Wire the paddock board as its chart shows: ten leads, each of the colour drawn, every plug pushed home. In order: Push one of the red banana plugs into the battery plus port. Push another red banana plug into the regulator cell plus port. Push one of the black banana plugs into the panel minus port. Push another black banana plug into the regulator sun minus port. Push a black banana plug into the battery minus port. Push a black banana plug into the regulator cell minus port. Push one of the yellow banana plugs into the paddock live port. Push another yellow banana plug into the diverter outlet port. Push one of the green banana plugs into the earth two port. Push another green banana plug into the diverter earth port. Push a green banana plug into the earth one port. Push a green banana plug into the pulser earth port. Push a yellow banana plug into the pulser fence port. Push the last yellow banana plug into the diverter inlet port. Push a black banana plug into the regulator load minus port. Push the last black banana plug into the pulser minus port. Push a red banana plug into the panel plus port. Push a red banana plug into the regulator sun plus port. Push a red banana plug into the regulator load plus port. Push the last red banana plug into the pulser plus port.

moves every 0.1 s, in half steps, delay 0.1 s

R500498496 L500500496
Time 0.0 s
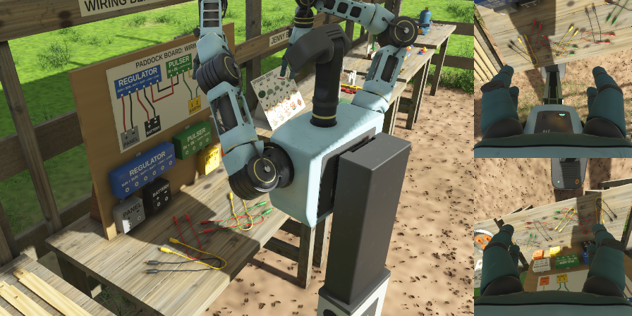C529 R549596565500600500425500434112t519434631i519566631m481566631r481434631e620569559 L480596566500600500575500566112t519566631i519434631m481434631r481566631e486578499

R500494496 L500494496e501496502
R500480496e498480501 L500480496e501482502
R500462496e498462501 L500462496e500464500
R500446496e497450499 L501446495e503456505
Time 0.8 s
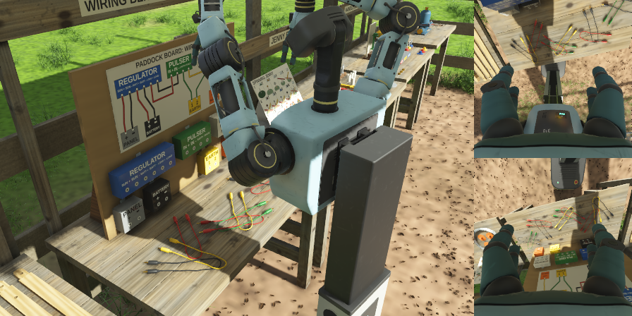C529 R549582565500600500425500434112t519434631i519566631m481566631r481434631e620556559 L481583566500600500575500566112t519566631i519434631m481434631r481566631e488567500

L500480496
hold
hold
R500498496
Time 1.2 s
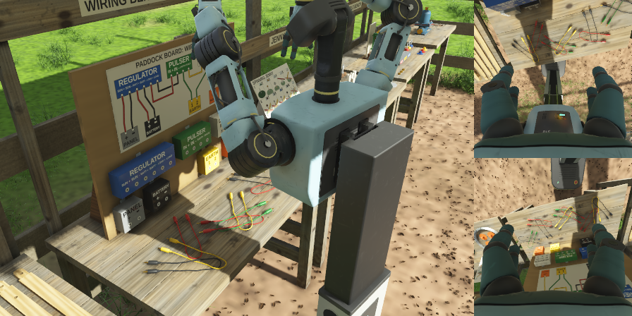C529 R549580565500600500425500434112t519434631i519566631m481566631r481434631e620553559 L480581566500600500575500566112t519566631i519434631m481434631r481566631e486562499

hold
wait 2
R499502494498496501500
R496508493492490502500e500502504
R495518491484482505500e502506508
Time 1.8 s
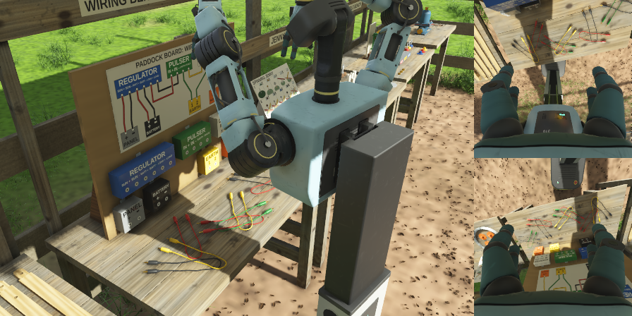C529 R549581565499600499427499432112t519434631i519566631m481566631r481434631e620553559 L480581566500600500575500566112t519566631i519434631m481434631r481566631e486562499

R491526489476474507500e503508510
R489534486468466512500e506512515
R486540480459460517500e509514518
R480542475453454526500e512518521
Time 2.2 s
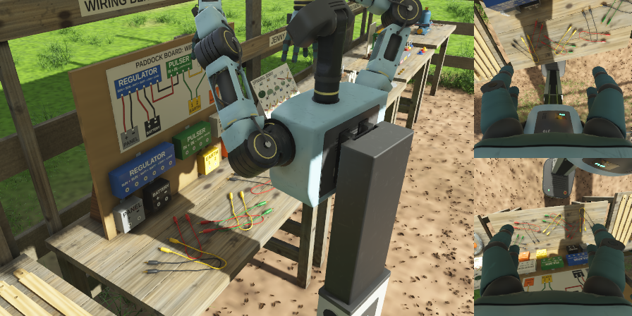C529 R547587562495597477444478420112t519434631i519566631m481566631r481434631e622555562 L480581566500600500575500566112t519566631i519434631m481434631r481566631e486563499

R477544469445450537500e514522524
R472540468441450549500e517526525
R467536468439454562500e519530528
R459530474438462576500e520534530
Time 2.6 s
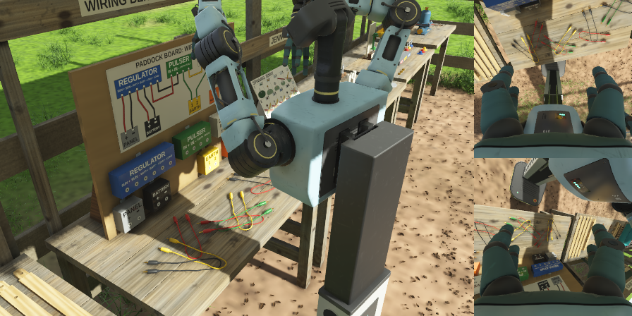C529 R541594556481578441480438424112t519434631i519566631m481566631r481434631e624559566 L480581566500600500575500566112t519566631i519434631m481434631r481566631e486562499

R450524483441476589500e521538532
R438522502445494598500e522544533
R426528528454520602500e521548534
R413552568467552597500e519552535
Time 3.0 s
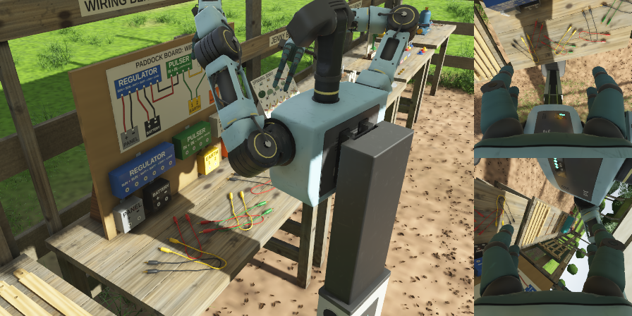C529 R530597557449534421525418448112t519434631i519566631m481566631r481434631e628566571 L481581566500600500575500566112t519566631i519434631m481434631r481566631e486562499

R409600617487584575500e515556537
R425664655506608538500e513556537
R463730669523614496500e510558536
R518780650533606454500e510556532
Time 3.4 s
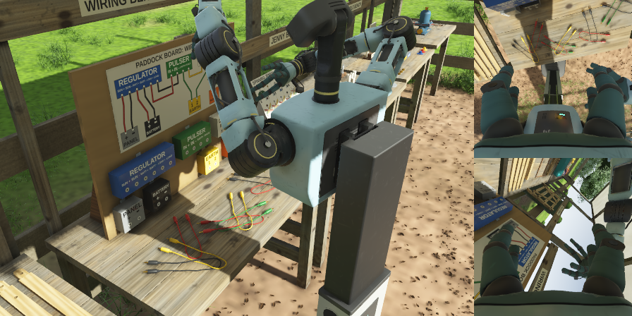C529 R517626584408520466508425434112t519434631i519566631m481566631r481434631e630576578 L480581567500600500575500566112t519566631i519434631m481434631r481566631e486562499

R571804611537586425500e507558528
R610794563537562406500
R621754519532536402500e518578519
R604692494530516410500e529594513
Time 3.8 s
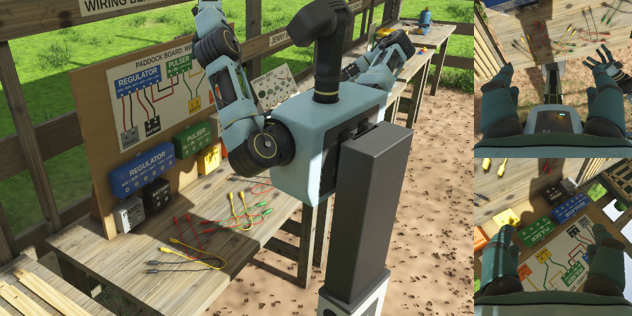C529 R531670597420560503457447427112t519434631i519566631m481566631r481434631e633589583 L481581567500600500575500566112t519566631i519434631m481434631r481566631e486563499

R572626487529500424500e531612505
R543564502530492440500e539628491
R535520523525492452500e542638473
R548496537519496458500e542634454
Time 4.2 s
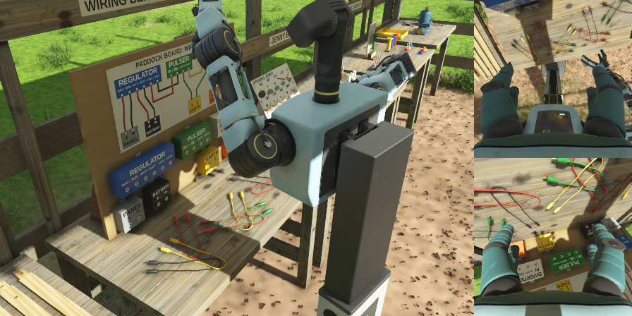C529 R542687598450585516444482419112t519434631i519566631m481566631r481434631e639609582 L480581567500600500575500566112t519566631i519434631m481434631r481566631e486563499

R571488541513500460500e540626439
R596490536507504461500e534610428
R611492527500506461500e528596425
R619496513492506463500e521578427
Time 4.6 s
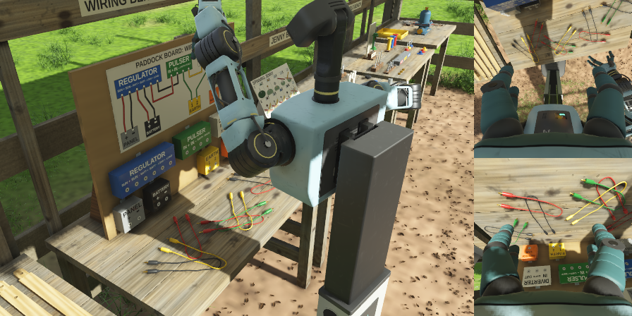C529 R558686605470594519441497419112t519434631i519566631m481566631r481434631e646630570 L481581566500600500575500566112t519566631i519434631m481434631r481566631e486562499

R621498500487506466500e516564430
R616500491484506470500e512550435
R607500485484506473500e508538444
R591500481484506477500e505530453
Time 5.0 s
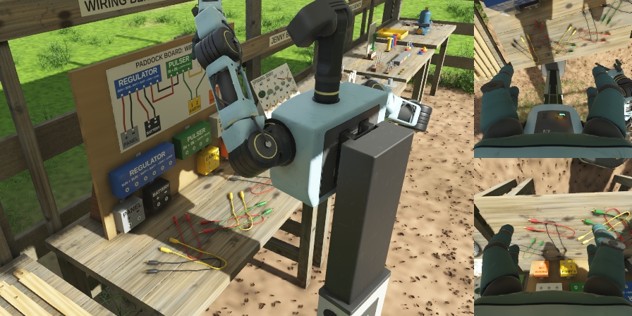C529 R577686603487599510439500421112t519434631i519566631m481566631r481434631e648640558 L481581566500600500575500566112t519566631i519434631m481434631r481566631e486563499

R572500480487504482500e505520465
R551498484490504487500e502512476
R532498490495502491500e500506488
hold
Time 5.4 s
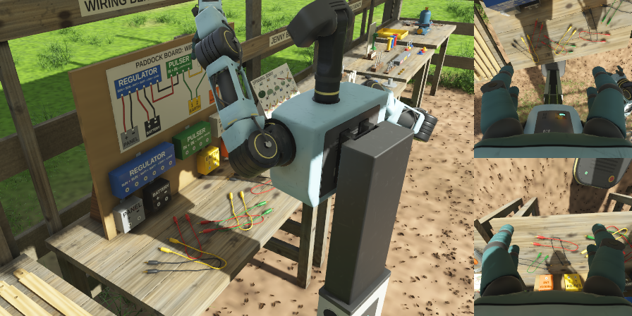C529 R586686601493600504438499422112t519434631i519566631m481566631r481434631e649643552 L481581566500600500575500566112t519566631i519434631m481434631r481566631e486562499

hold
hold
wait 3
R500498496
R499496494
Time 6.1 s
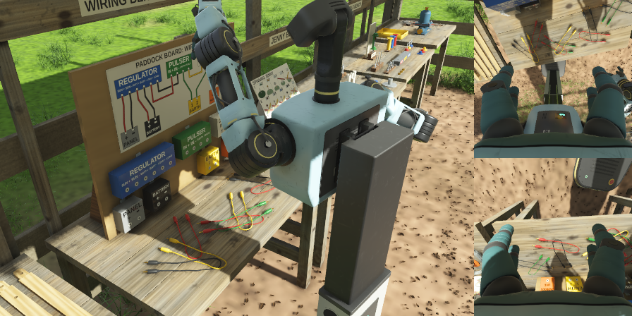C529 R586686601494600504438500422112t519434631i519566631m481566631r481434631e649643552 L481581566500600500575500566112t519566631i519434631m481434631r481566631e486562499

hold
hold
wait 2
L501502497502500499500
L507510503503504493500
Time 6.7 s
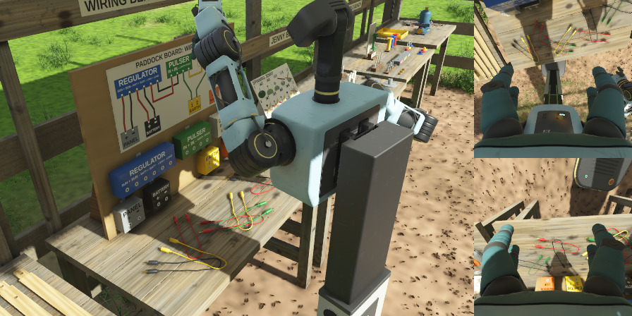C529 R586686600494600504438500422112t519434631i519566631m481566631r481434631e649643552 L481581566500600500575500566112t519566631i519434631m481434631r481566631e486562499

L517524513504508484500
L530540526505512474500
L545552536507516461500
L562562545510518447500
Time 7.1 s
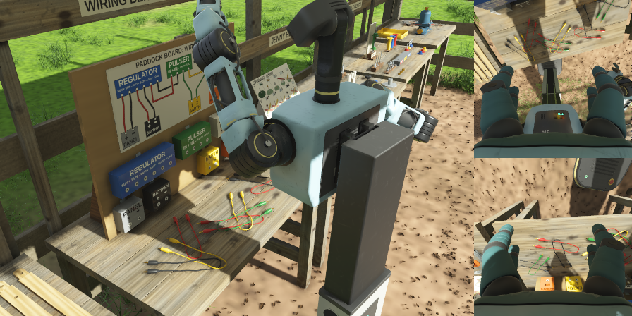C529 R586686600494600504438500422112t519434631i519566631m481566631r481434631e649643552 L484585570510599502578491562112t519566631i519434631m481434631r481566631e483565501

L581562550514518433500
L597556549518518421500
L607542546520514409500
L610528539519510400500
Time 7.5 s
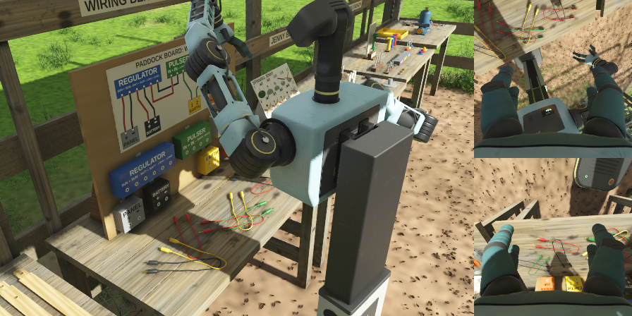C529 R586686601494600504438500422112t519434631i519566631m481566631r481434631e649643552 L499596579548588506574456551112t519566631i519434631m481434631r481566631e474574503

L604512533517506392500
L589498528517500388500
L567484523516492383500
L537470520513480381500
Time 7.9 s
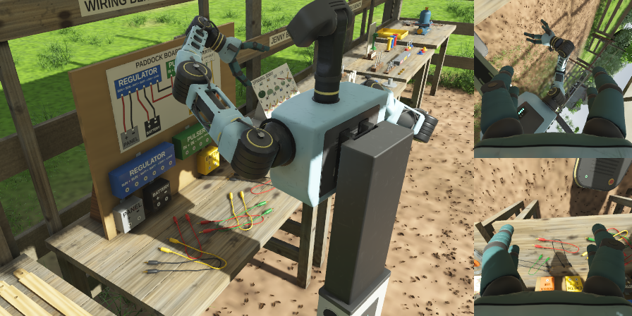C529 R586686601494600504438500422112t519434631i519566631m481566631r481434631e649643552 L518597586590542511534416542112t519566631i519434631m481434631r481566631e463592505

L500460516504470379500
L456458517495458379500
L413468517485450381500
L375492517475444387500
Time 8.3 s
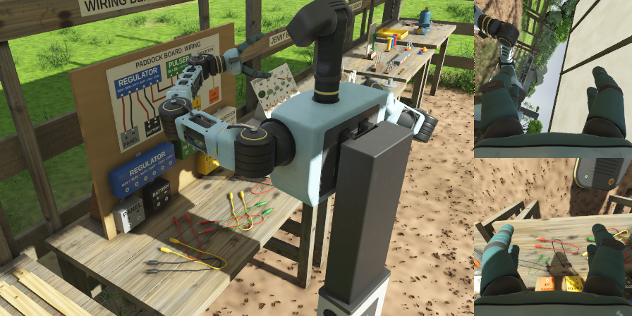C529 R586686601494600504438500422112t519434631i519566631m481566631r481434631e649643551 L517589591592475529464415539112t519566631i519434631m481434631r481566631e454618498

L346526511462440394500
L331566498450440404500
L332604479440446415500
L347638459430452425500
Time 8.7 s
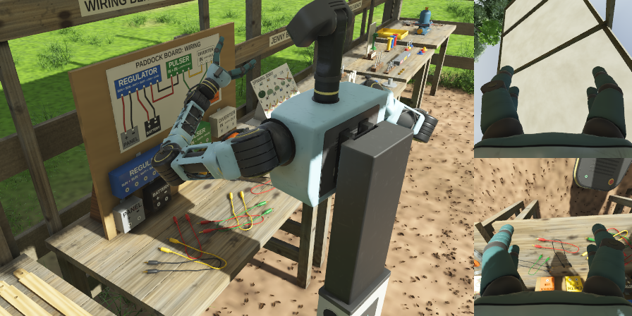C529 R586686601494600504438500422112t519434631i519566631m481566631r481434631e649643551 L491593593548441565412462530112t519566631i519434631m481434631r481566631e453646480

L369664436424460436500
L387680416420468443500
L391690395415474448500e543558342
L389694377414476454500e546536342
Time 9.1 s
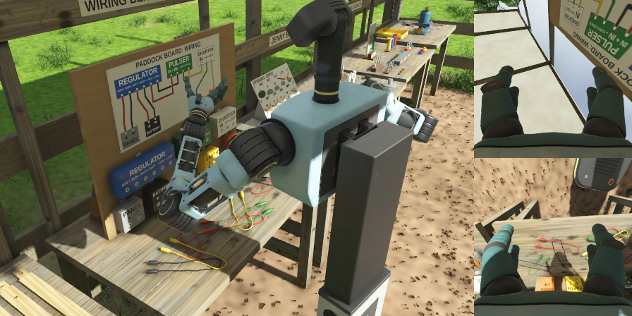C529 R586686600494600504438500422112t519434631i519566631m481566631r481434631e649643552 L464626581507472596402514511112t519566631i519434631m481434631r481566631e460661454

L398696356411482460500e550518346
L416688336409486468500e548498355
L441672319409494473500e545482364
L471650310409502477500e540468376
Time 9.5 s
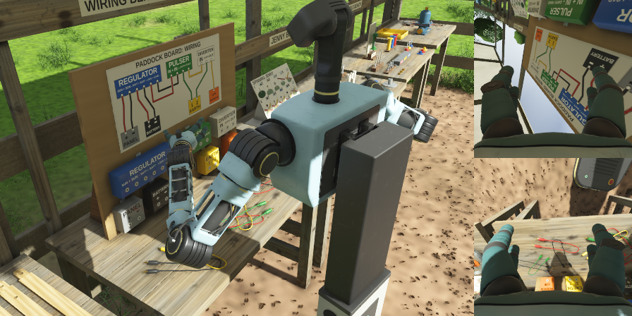C529 R586686600494600504438500422112t519434631i519566631m481566631r481434631e649643552 L450656559497517598406534491112t519566631i519434631m481434631r481566631e468662428

L499624307414508481500e534454389
L522598310418516484500e527444400
L531576314422520486500e519438414
L523558316422518491500e512438430
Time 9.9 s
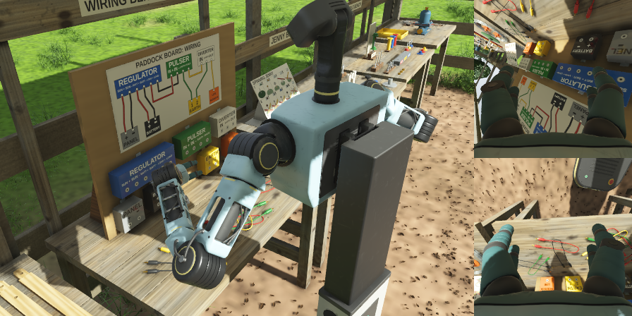C529 R586686600494600504438500422112t519434631i519566631m481566631r481434631e649643552 L451679522508566575410537477112t519566631i519434631m481434631r481566631e474654410

L496546321422510498500e507442445
L462536327422500507500e500452461
L439524339426490512500e498462473
L427514355434484514500e496472481
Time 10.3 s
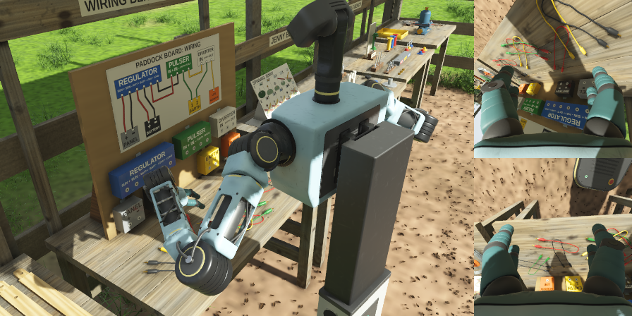C529 R586686600494600504438500422112t519434631i519566631m481566631r481434631e649643552 L447687491509591540409524465112t519566631i519434631m481434631r481566631e476646401

L431502373444480515500e495476487
R502500499 L442496395453480514500e494480490
L458492418463484513500e496486493
L471492443475488508500
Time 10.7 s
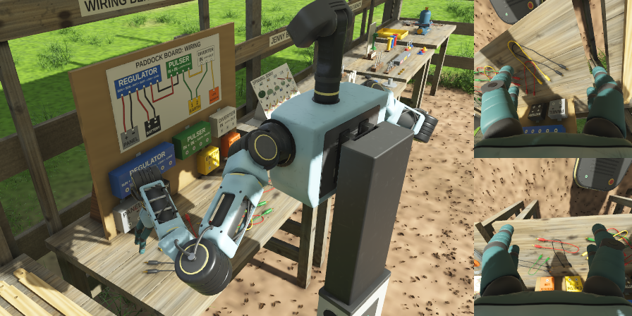C529 R586686600494600504438500422112t519434631i519566631m481566631r481434631e649643552 L438687473500599515413507452112t519566631i519434631m481434631r481566631e476642399

L485494467484494505500
L494496485492496502500
hold
L499500498
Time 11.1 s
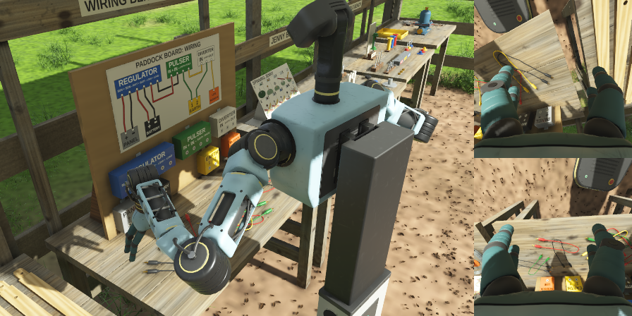C529 R586686600494600504438500422112t519434631i519566631m481566631r481434631e649643552 L435686467497600506415500448112t519566631i519434631m481434631r481566631e476642399

hold
hold
B503498502
B511494507
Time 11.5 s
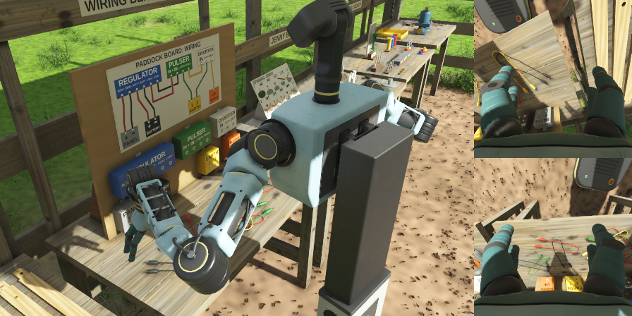C529 R586686601494600505438500421112t519434631i519566631m481566631r481434631e649643552 L435686467496600506415500447112t519566631i519434631m481434631r481566631e476642399

B523488514
B535482521
B545476527
B552473532
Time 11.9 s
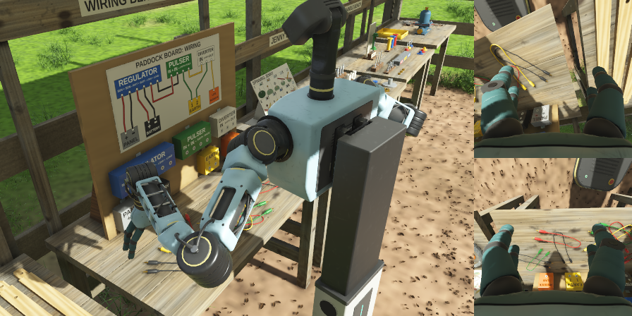C529 R573686619494600504443500418112t519434631i519566631m481566631r481434631e641643572 L431686476496600506419500442112t519566631i519434631m481434631r481566631e476642409

B556471534
B556471535
B554473533
B549476530
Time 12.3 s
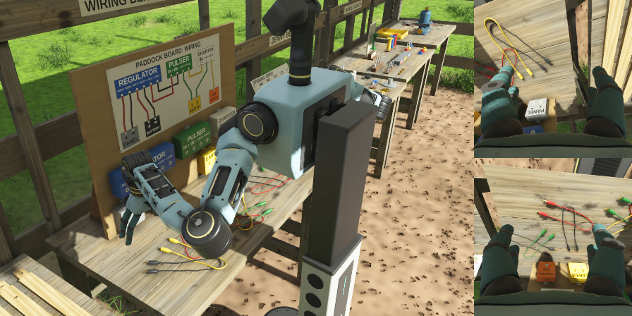C529 R552686646494600503452500412112t519434631i519566631m481566631r481434631e624643605 L425686489495600505425500434112t519566631i519434631m481434631r481566631e477642427

B541479525
B530484519
B518490511
hold
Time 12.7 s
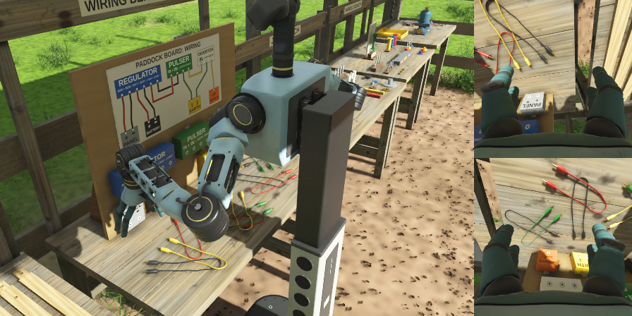C529 R540687659494600503456500410112t519434631i519566631m481566631r481434631e613643623 L421686496495600505428500430112t519566631i519434631m481434631r481566631e477642437

hold
hold
hold
hold
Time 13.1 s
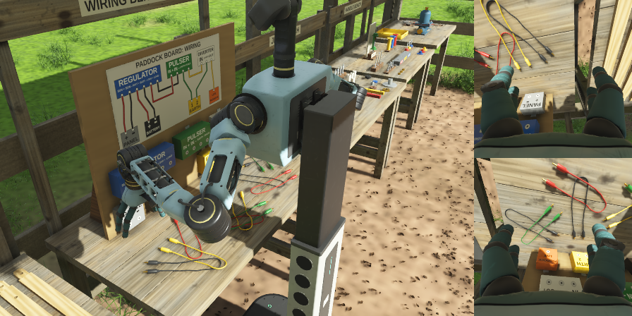C529 R541686656494600503456500410112t519434631i519566631m481566631r481434631e613643623 L422686494495600505428500431112t519566631i519434631m481434631r481566631e477642437

hold
hold
hold
hold
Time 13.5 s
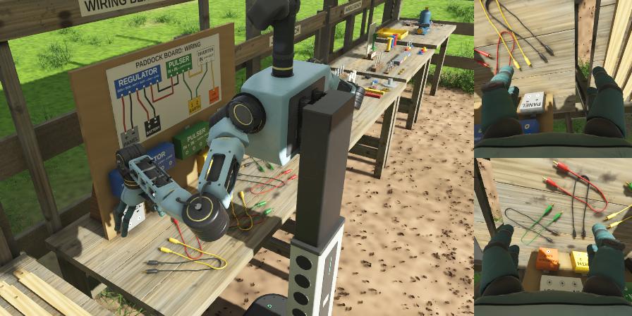C529 R541686657494600503456500410112t519434631i519566631m481566631r481434631e613643624 L422686495495600505428500431112t519566631i519434631m481434631r481566631e476642437

B500499500
B500491500
B500479500
B500465501
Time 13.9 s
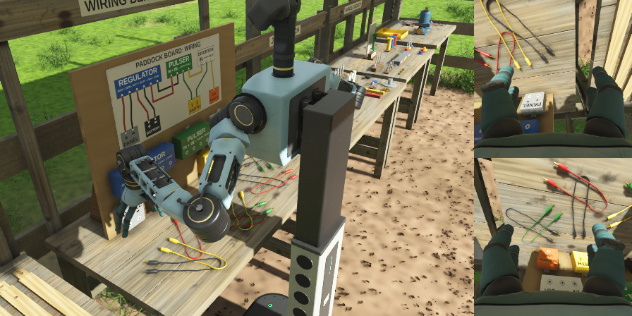C529 R542685659494600504456501410112t519434631i519566631m481566631r481434631e615643627 L423687496496600506428501430112t519566631i519434631m481434631r481566631e479642440

B500455501
B500447500
B501443500
B501442501
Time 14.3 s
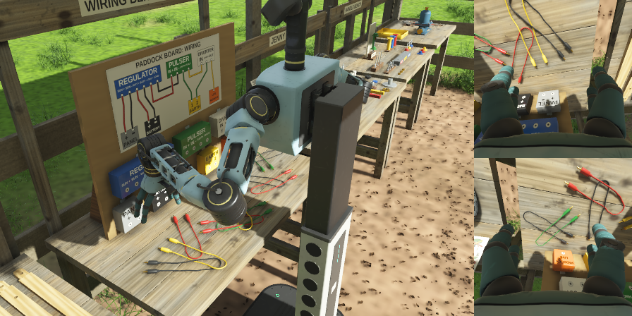C529 R556686678494600503456500410112t519434631i519566631m481566631r481434631e627643644 L437686515495600505428500430112t519566631i519434631m481434631r481566631e491642457

B500445501
B500452500
B500462500
B500474500
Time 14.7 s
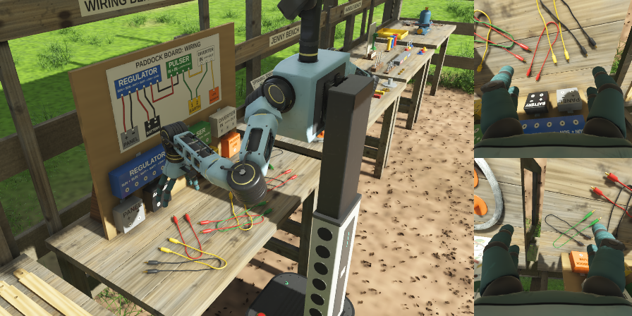C529 R569687697493600503456499410112t519434631i519566631m481566631r481434631e639643661 L450686534495600504428499430112t519566631i519434631m481434631r481566631e503642474

B500487501
hold
hold
hold
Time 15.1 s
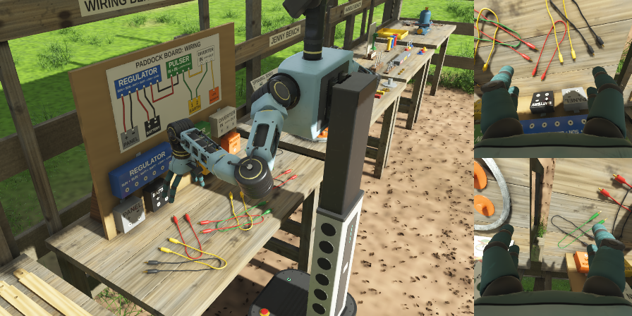C529 R568686697494600503457500410112t519434631i519566631m481566631r481434631e641643664 L450687533495600505428500430112t519566631i519434631m481434631r481566631e506642477

hold
hold
hold
hold
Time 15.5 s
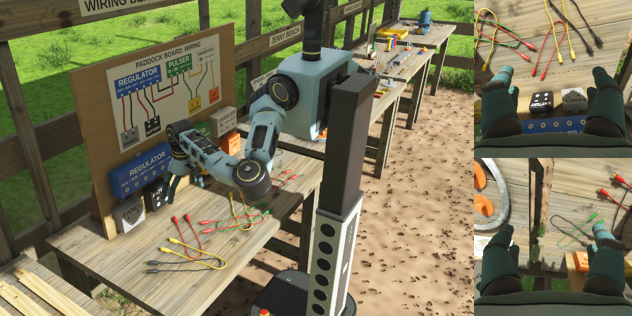C529 R569686698494600503457500410112t519434631i519566631m481566631r481434631e641643664 L451686534495600505428500430112t519566631i519434631m481434631r481566631e505642477

hold
Rt500502500i500498500m500498500r500502500 L493516509500504500500t500498500i500502500m500502500r500498500
Rt500512500i500488500m500488500r500512500 L489532525500508500500t500488500i500512500m500512500r500488500
Rt500512500 L482552544499514498500t500488500i500512500m500512500r500488500
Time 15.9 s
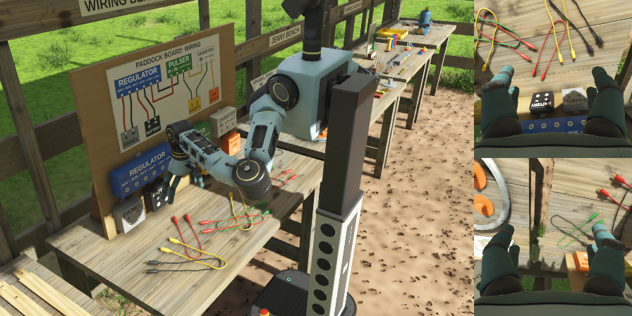C529 R569686697494600503457500410108t519438631i519562632m481562632r481438631e641643664 L450689536495600505427500432108t519562631i519437631m481437631r481563631e503641477

Rt500511500i500489500m500489500r500511500 L477568558498522497500t500489500i500511500m500511500r500489500
Rt500511500i500490500m500490500r500511500 L469584570496530498500t500489500i500511500m500511500r500489500e408482537
Rt500511500i500489500m500489500r500511500 L463596575496536498500t500489500i500511500m500511500r500489500e413510557
Rt500511500i500489500m500489500r500511500 L461600575496538498500t500489500i500511500m500511500r500489500e436550576
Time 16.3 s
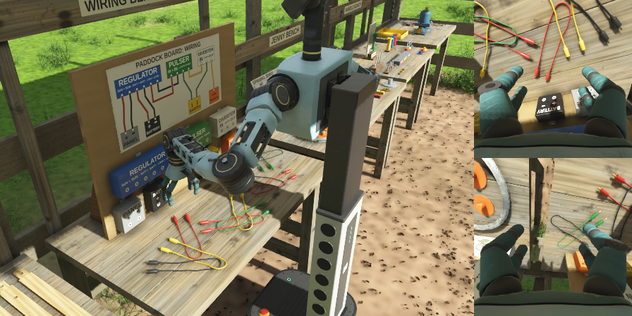C529 R569686697494600503457500410079t519454631i519549632m481549632r481452632e641643664 L445702547498600503417500444078t519546631i519452632m481452632r481548632e489639483

Rt500511500i500490500m500490500r500511500 L462602576497538499500t500489500i500511500m500511500r500489500
Rt500511500i500489500m500489500r500511500 L470596571497534499500t500489500i500511500m500511500r500489500
Rt500511500i500489500m500489500r500511500 L478588560498528501500t500489500i500511500m500511500r500489500
Rt500510500i500489500m500489500r500511500 L488574538498518501500t500490500i500511500m500511500r500488500
